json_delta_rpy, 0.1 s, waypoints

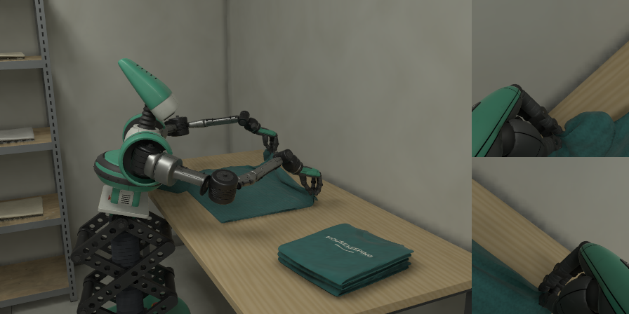R 739 -114 57, 22 6 -97, 95 20 23, 0, tips 14 38 124, 21 50 126, 5 50 125, -12 47 122, -28 49 109. L 693 341 116, 20 1 -98, -98 -4 -20, 0, tips 14 -37 125, 22 -50 126, 5 -49 126, -12 -47 122, -28 -49 109. Base. Camera 92 -1896 707, 18 95 -26, 98 -19 -2

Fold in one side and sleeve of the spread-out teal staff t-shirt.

{"right": {"position": {"x": -8.6, "y": -1.1, "z": 1.1}, "rotation": {"roll": 0.4, "pitch": -2.4, "yaw": -0.1}, "thumb": {"thumb_x": 6.1, "thumb_y": 40.0, "thumb_z": -22.5}, "index": {"index_x": -3.1, "index_y": -23.5, "index_z": -12.5}, "middle": {"middle_x": -0.1, "middle_y": -10.5, "middle_z": -5.9}, "ring": {"ring_x": 0.0, "ring_y": -0.1, "ring_z": 0.0}, "little": {"little_x": 0.0, "little_y": 0.5, "little_z": 0.0}}, "left": {"position": {"x": -27.9, "y": -5.4, "z": 7.6}, "rotation": {"roll": 0.0, "pitch": -2.2, "yaw": 3.5}, "thumb": {"thumb_x": 6.5, "thumb_y": -40.7, "thumb_z": -22.7}, "index": {"index_x": -3.3, "index_y": 23.8, "index_z": -11.9}, "middle": {"middle_x": 0.3, "middle_y": 12.2, "middle_z": -6.8}, "little": {"little_x": 0.0, "little_y": 0.1, "little_z": 0.0}}, "base": {"forward": 0.4, "left": -0.4, "turn_left": 0.0}}
